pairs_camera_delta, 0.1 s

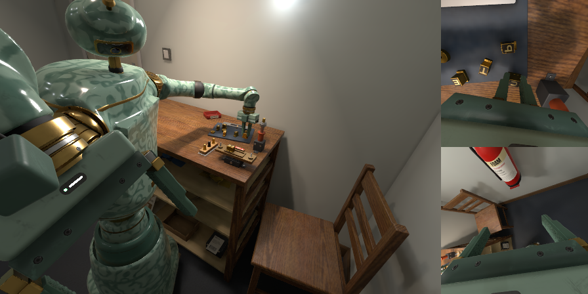R -72 112 207, 52 76 38, -48 63 -60, 110. L 142 -76 1108, -7 90 43, 82 29 -49, 21. Base. Camera 532, 6 -86 -50

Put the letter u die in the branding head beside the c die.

R: position x=+0 y=+0 z=+0 | L: position x=+1 y=-20 z=-18 rotation rx=+1.6 ry=+5.7 rz=-0.6 grip=-21 | base forward=+0 left=+0 turn_left=+0.0
